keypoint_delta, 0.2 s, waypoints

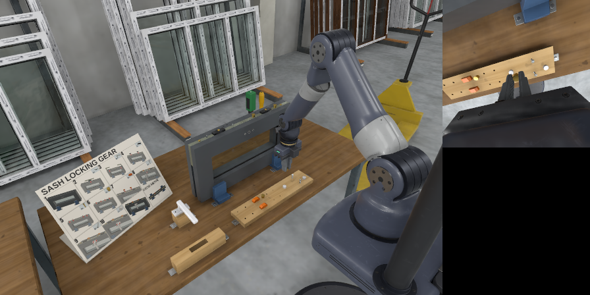R 228 780 953, 0 100 0, 80 0 60, 13. Base. Camera 1629, -3 57 82, 100 6 0

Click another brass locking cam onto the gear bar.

R461407500509501507488501492 B499501500
